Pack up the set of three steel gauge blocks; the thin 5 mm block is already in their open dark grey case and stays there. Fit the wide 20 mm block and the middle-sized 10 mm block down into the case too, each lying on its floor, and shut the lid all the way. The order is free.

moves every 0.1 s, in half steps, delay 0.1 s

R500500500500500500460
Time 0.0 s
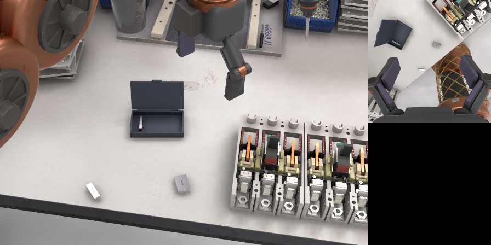C548 R510621382500600500559500419096e481542333

R494504497500500500460
R482512492500500500460
R461524486500502500460
R440540477500502500462
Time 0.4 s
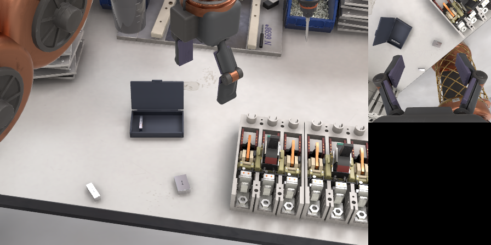C548 R506624381500600500558500419076e479541332

R424550470500502500500
R420552466
R417554465501502502500
R415554466501504502500
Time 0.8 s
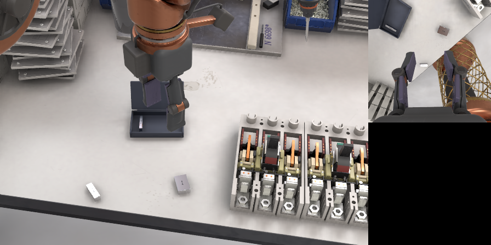C548 R490635375500600500557500418046e471539328

R417556465
R421560468498502501500
R428564473498502501500
R437570476
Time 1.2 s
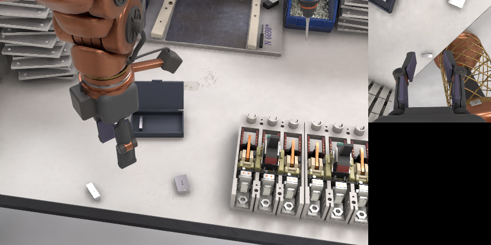C548 R473647368501600500556499417046e461541328

R458564483501502502500
R479550492501502502500
R493528495
hold
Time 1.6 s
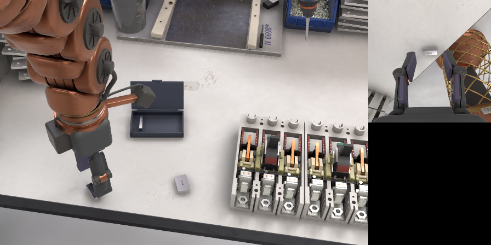C548 R467658366500600500555500416046e458547331

hold
R502500499
hold
hold
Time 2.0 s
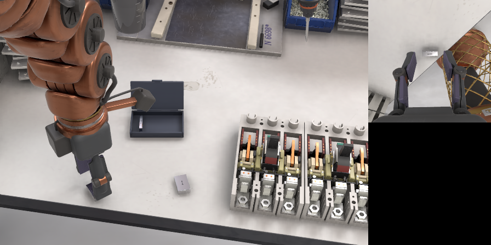C548 R467658366500600500555500416046e458547331

R500502500
R500512500
R500522500
R502528499
R502526499
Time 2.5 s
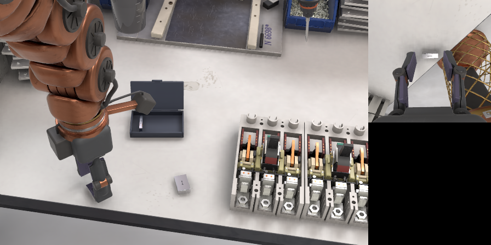C548 R467661366500600500555500416046e459549332

R502516499
R500504500502498499500
hold
R500498500500500500475
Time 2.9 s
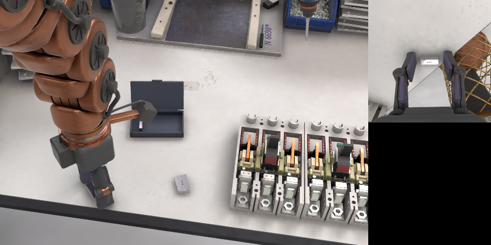C548 R468664365500600500555500416046e459551334

hold
R500500500
hold
hold
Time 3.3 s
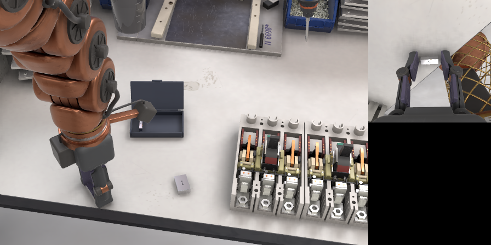C548 R467664365500600500555500416030e459551334

hold
hold
hold
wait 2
R501484502500494500500
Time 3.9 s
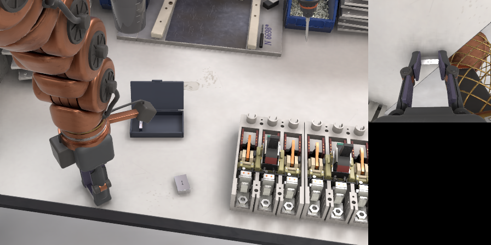C548 R467664365500600500555500416029e459551334

R502468503500486500500
R507454508500474500500
R514452515500466500500
R524460530500462500500
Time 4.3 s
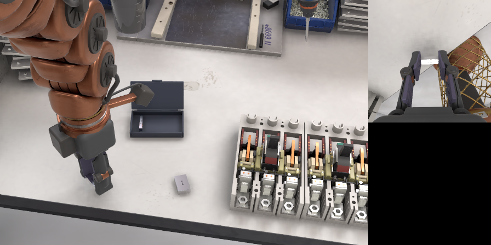C548 R469656367500600500568500427029e460546331

R533474544500462500500
R538488552499460498500
R544496560502460499500
R545500561502462499500
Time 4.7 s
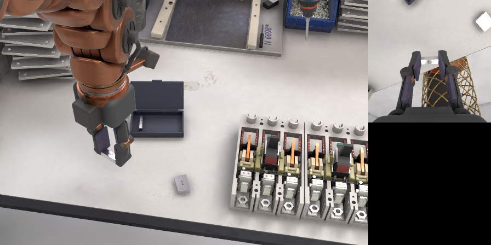C548 R476652377500600500586500449029e466548335

R547502565502462499500
R546502563501462497500
R547504565502462499500
R544512560502460499500
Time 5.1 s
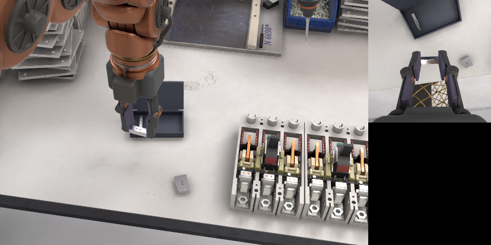C548 R485653389500600499596500471029e469554342

R538518552502462499500
R526526536502466499500
R513528518502472499500
R504518507502484499500
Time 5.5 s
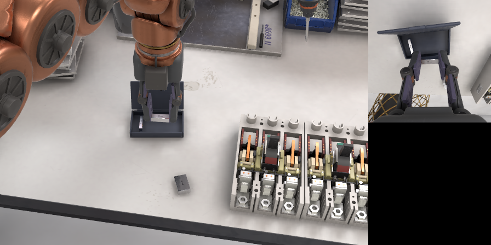C548 R492658399500600500600500498029e472565351

hold
R500500500
R500500500500500500500
hold
R500502500
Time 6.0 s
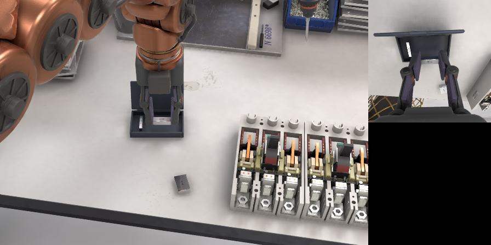C548 R492658399500600500600500501029e472566351

R499510498
R499516498
R500518500
R502516499
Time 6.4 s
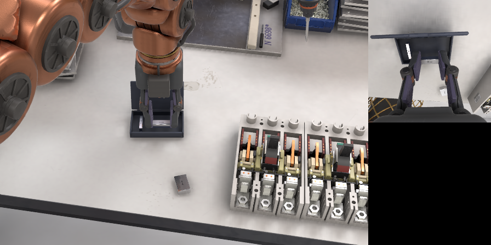C548 R492661399500600500600500501029e472567351

R502516499
R500512500500500500510
R500506500500500500505
hold
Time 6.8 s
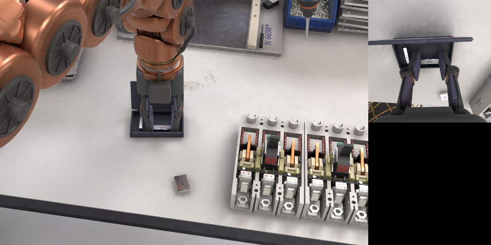C548 R492664399500600500600500501035e473569352

hold
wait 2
R500486500
R500472500500504500500
R501462497500516500500
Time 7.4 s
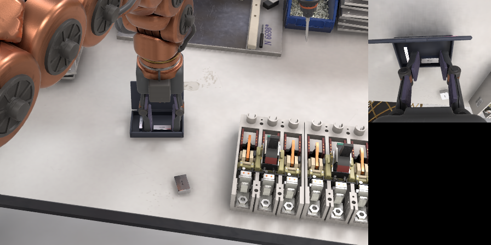C548 R492662399500600500600500501034e472568352

R502462496500530500500
R504464491500536500500
R505472485500538500512
R506480478498538501500
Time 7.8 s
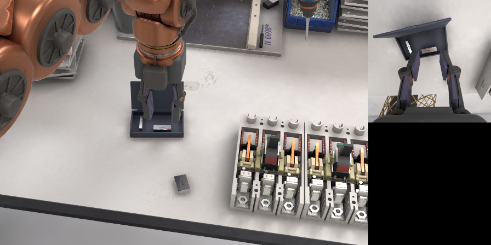C548 R493654397500600500598500480034e472563349

R507486473498538501500
R510492466498538501500
R512496461500538500500
R512500458500538500500
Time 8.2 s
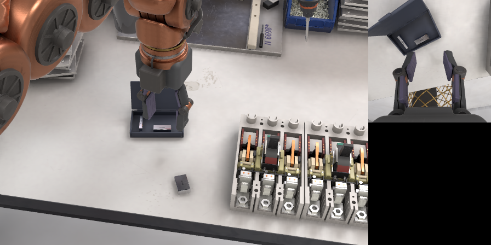C548 R495652390500600500587500451046e475557343

R512500458500538500500
R513504455498538501500
R514500457500536500500
R514500457500536500500
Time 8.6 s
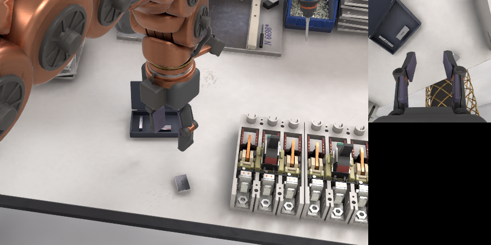C548 R497652383500600500573500432046e478555339

R512504453498538501500e523490464
R511506456498538501500e520494467
R512510461498538501500e521498472
R508514470500536500500
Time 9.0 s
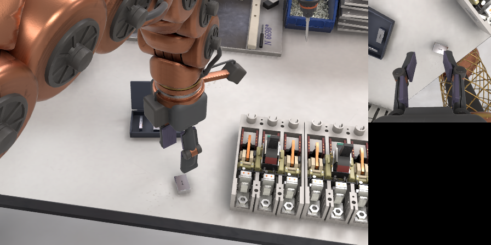C548 R499653373500600500552500415046e481552331

R509518476500536500500
R505518485500534500500
R504520491498530501500
R500514496500518500500
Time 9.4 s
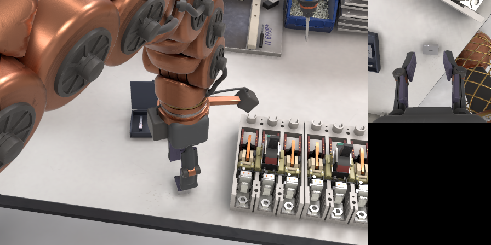C548 R501658369500600500527500404046e484553329

hold
hold
R501498502500500500500
hold
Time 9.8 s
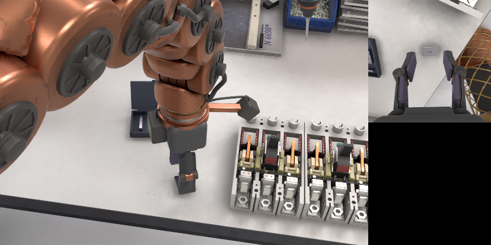C548 R501658369500600500524500403046e484554329

R500500500
R499502498
R500512500
R500522500
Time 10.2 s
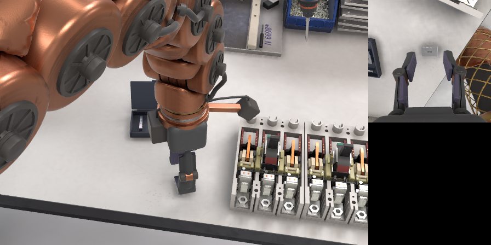C548 R501659369500600500524500403046e484554329

R500528500
R501526497
R501518497
hold
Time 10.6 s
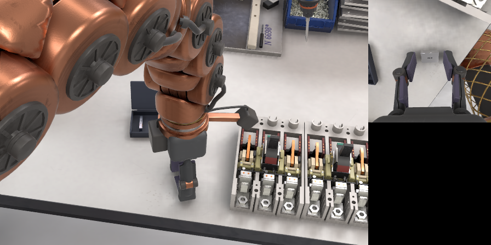C548 R501664369500600500524500403046e485557331

hold
R500500500500502500475
hold
R500500500500500500500
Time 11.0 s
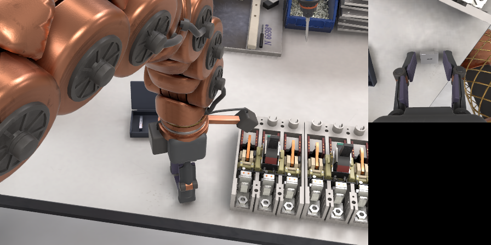C548 R501664369500600500523500403043e485557331

hold
hold
hold
hold
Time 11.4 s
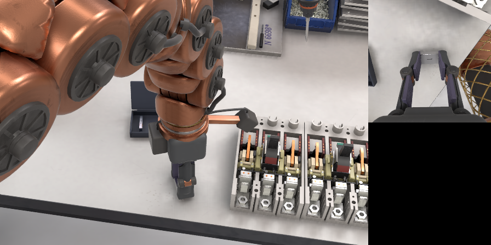C548 R501664369500600500523500403029e485557331

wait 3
R500486500500492500500
R501470502500484500500
R499460505500472500500
R497460511500464500500
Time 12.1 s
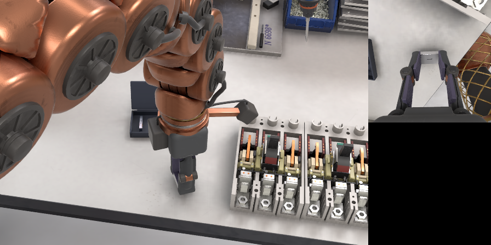C548 R501659369500600500534500406029e484554330

R495464519500460500500
R494470525500460500500
R493480532500460500500
R492486537500460500500
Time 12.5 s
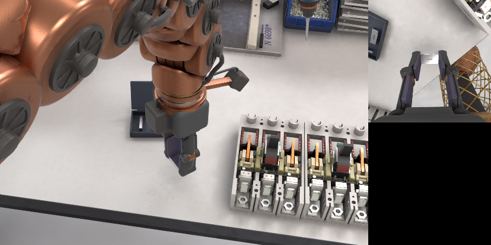C548 R500653374500600500559500419029e482552331

R489494544500460500500
R486498548499460498500
R486502552500460500500
R486502552502460499500
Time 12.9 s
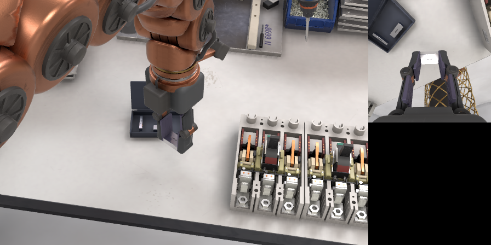C548 R497652382500600499578499437029e479554336

R489500553502460499500
R485502550500460500500
R486506555502460499500
R486506552502460499500
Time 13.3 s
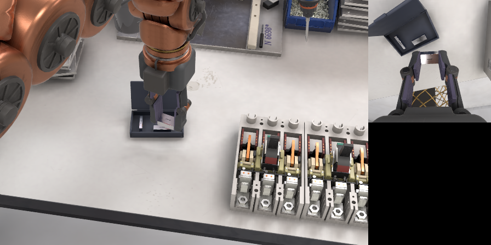C548 R494653395500600499594500465029e474561347

R489514544500462500500
R491520533500462500500
R496520521503464501500
R497522511503468501500
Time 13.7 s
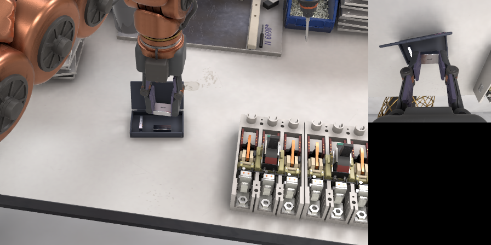C548 R492656402500600499600500492029e471567353

R499516503500480500500
hold
R500500500
hold
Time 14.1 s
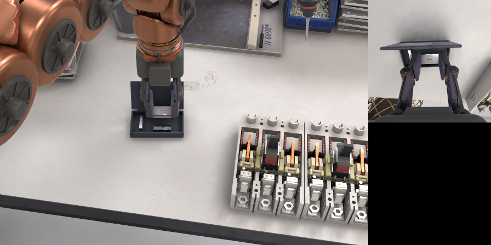C548 R492658403500600499600500501029e471569354

hold
R500506500
R500512500503500501500
R500518500
R500516500
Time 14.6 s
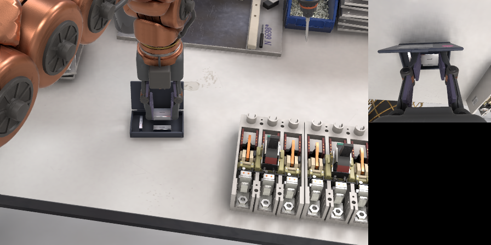C548 R492661403500600501600500501029e471570354

R500516500
R499512498500502500510
R501506497500502500505
R500502500500500500500
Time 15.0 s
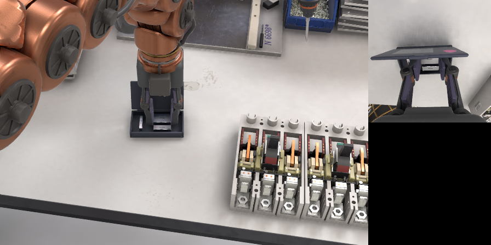C548 R492663403500600500600500500033e472571355

hold
hold
hold
R502484499
R500466500
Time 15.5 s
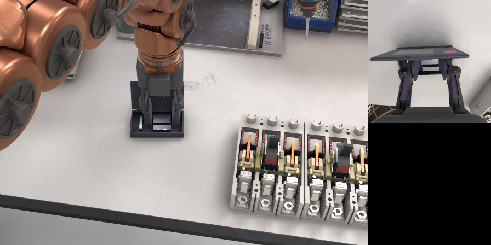C548 R492663403500600500600500500034e472571354

R499438503503500501500
R499422510504500500500
R498422536506500499500
R493442562507500500500e477514528
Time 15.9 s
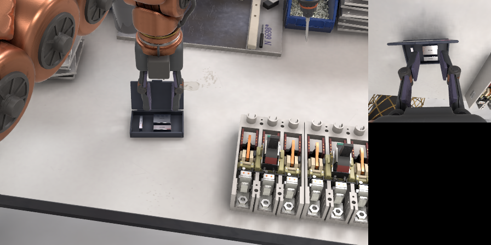C548 R492650404500600503600500500034e470563353

R488482570505498501500
R489514560
R495534535502500499500
R496534514
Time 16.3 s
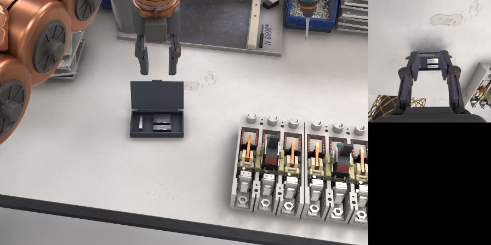C548 R490647417499600506600500501034e467574361

R500522500
hold
hold
R500500500
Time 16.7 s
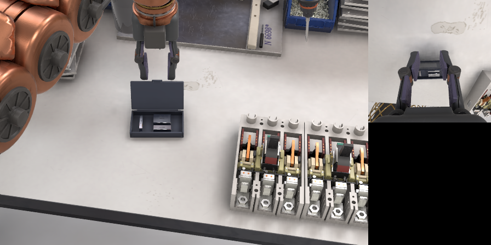C548 R490650418500600507600500501034e467575361

hold
R500500496
R501500486
R500498472
R499496459
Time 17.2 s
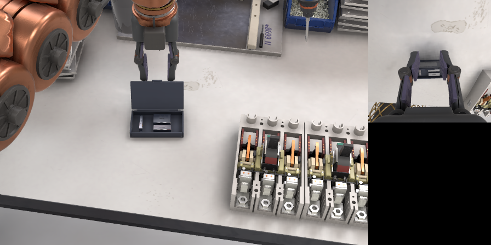C548 R490651416500600507600500501034e467571359

R500496449
R501506446
R500516449500500500500
R501528455
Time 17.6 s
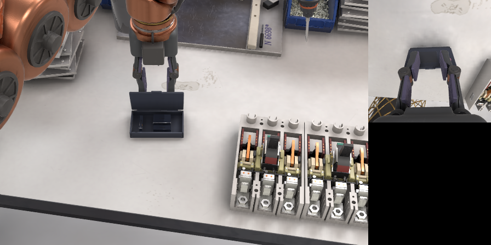C548 R490651407500600507600500501034e469564352

R500532465
R500534477
R501532486
R502526492
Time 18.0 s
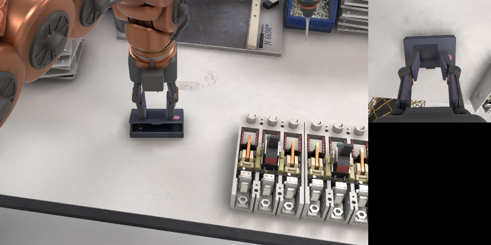C548 R490657400500600507600500501034e472563348

R500520496
R501518497
R501520497
hold
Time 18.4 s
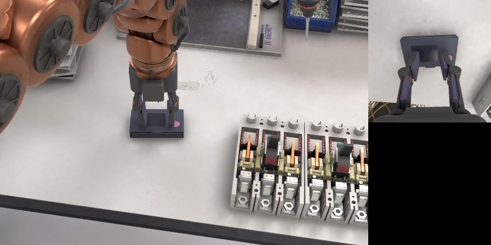C548 R490660399500600507600500501035e472564348

R501516497500500500497
R501516497500500500508
hold
R501516497498500501490
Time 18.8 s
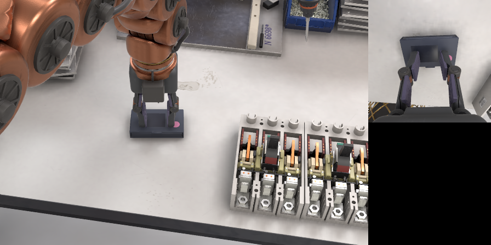C548 R490660399500600508600500501034e472564348

R499516498498500501497
R499516498500500500490
hold
hold
